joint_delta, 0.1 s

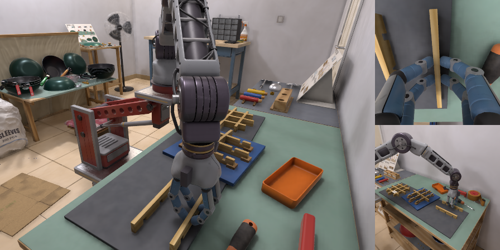R joints 52 58 69 0 52 -53, 727 -557 33, 0 0 -100, 100 2 0, 7, tips 19 -12 146, 18 11 146, -18 12 147, -18 -11 147. Torso joints 373. Base. Camera 878 -882 406, -43 80 -43, 87 49 4

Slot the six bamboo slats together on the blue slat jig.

R500488503500509500493t500520490i500472484m500474485r500528484
